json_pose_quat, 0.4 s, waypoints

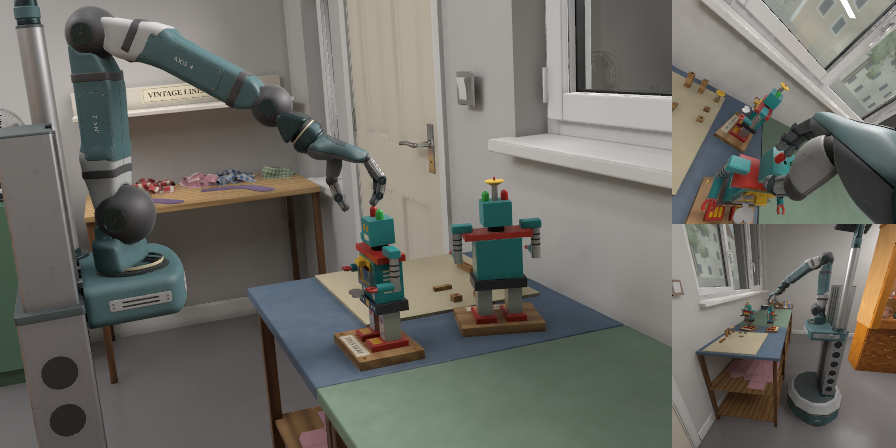R 463 -204 280, 13 -7 -99, 86 -48 15, 39, tips 15 20 124, 24 74 125, 6 74 123. Base. Camera -36 -1516 557, 32 92 -22, 94 -34 -8
{"arm": {"position": [0.463, -0.204, 0.280], "rotation": [0.066, 0.859, 0.507, 0.040], "gripper": 0.039, "thumb": [0.015, 0.020, 0.124], "index": [0.024, 0.074, 0.125], "middle": [0.006, 0.074, 0.123]}, "base": [0.000, 0.000, 0.000]}

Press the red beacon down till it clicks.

{"arm": {"position": [0.463, -0.204, 0.276], "rotation": [0.058, 0.860, 0.506, 0.036], "middle": [0.007, 0.075, 0.126]}}
